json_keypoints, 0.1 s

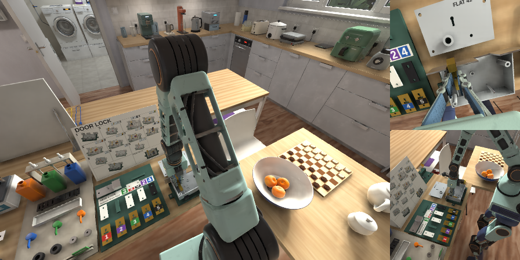R 391 37 45, 0 -1 -100, 12 -99 1, 14. Base. Camera -3 104 771, 67 -27 -69, -37 -93 0
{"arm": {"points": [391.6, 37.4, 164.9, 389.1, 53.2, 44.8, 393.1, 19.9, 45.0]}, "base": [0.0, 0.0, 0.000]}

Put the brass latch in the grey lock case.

{"arm": {"points": [391.5, 37.4, 164.9, 388.5, 58.3, 44.8, 393.8, 14.8, 45.1]}}
